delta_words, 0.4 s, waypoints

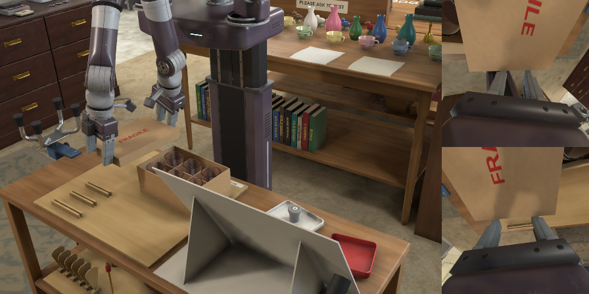R -363 656 1156, -19 98 5, 71 17 -68, 64. L -199 657 1342, -19 94 28, -70 -33 64, 36. Base. Camera 796, -2 49 87, 100 5 0

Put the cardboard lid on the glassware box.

R right 6 up 2 away 7 tipaway 1 cw 10 tipright 1 close 1 L right 26 up 5 near 36 tipnear 1 cw 11 tipleft 1 close 1 B500500500
